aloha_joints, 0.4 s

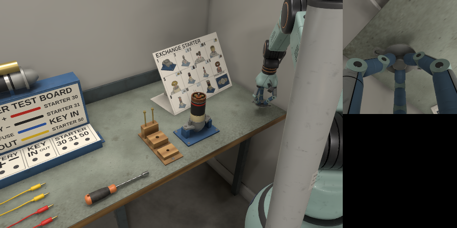R joints 42 55 75 5 46 -65, 442 -417 66, 0 -1 -100, 94 33 0, 16, tips 0 -16 146, 13 8 146, -15 9 146. Torso joints 305. Base. Camera -173 502 744, 67 -45 -59, -56 -83 -1
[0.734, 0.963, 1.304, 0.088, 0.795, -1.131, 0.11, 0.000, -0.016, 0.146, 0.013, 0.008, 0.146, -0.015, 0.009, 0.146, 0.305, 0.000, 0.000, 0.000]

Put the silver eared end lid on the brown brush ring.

[0.633, 0.754, 1.495, 0.073, 0.808, -1.288, 0.01, 0.000, -0.001, 0.138, -0.005, -0.003, 0.135, 0.004, -0.003, 0.134, 0.305, 0.000, 0.000, 0.000]
